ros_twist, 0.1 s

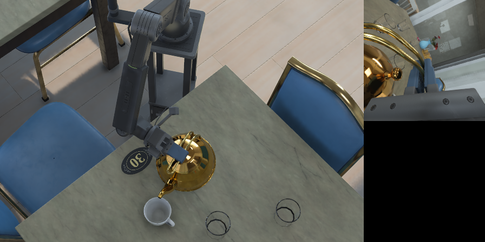R 486 130 998, 39 92 -2, 22 -7 97, 6. Camera 1130 232 2674, -41 -7 -91, -21 98 2

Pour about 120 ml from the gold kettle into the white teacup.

twist: {linear: {x: 0.015, y: 0.002, z: -0.029}, angular: {x: 0.00, y: 0.12, z: 0.00}}
gripper: {position: 0.000}
